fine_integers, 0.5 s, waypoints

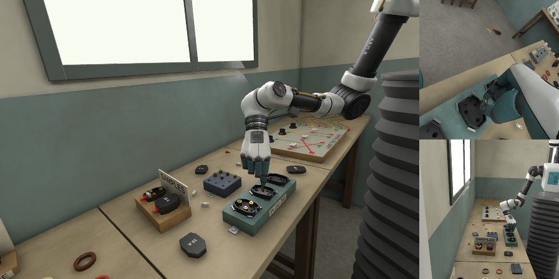R 382 -229 88, 0 0 -100, 50 87 0, 0, tips 15 35 124, 17 55 126, 7 45 63, -10 42 57, -22 41 51. Base. Camera 639 215 375, -25 -92 -30, -95 28 -9
38158,-22877,8835,8070,30350,-47,33,1509,3476,12399,1659,5541,12560,655,4477,6300,-967,4151,5658,-2169,4100,5100,0,0,0

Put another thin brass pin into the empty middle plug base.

38158,-22877,8235,8078,30437,17,0,1684,4650,12052,1804,4380,12061,654,4477,6280,-1068,4242,5565,-2168,4195,5104,20,-36,9
